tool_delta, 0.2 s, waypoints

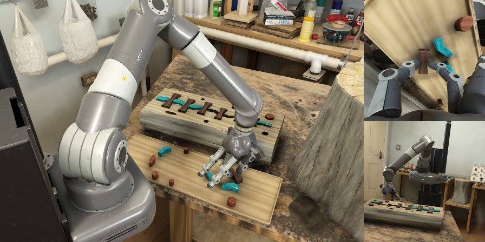R 189 754 777, -6 100 -3, -87 -7 -49, 20, tips 0 -24 176, 30 125 157, 0 20 178, -30 124 158. Base. Camera 794, 0 57 82, 100 0 0

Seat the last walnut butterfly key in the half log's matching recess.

R500500505500500500490t500505500i500500500m500494500r500501499 B500500500
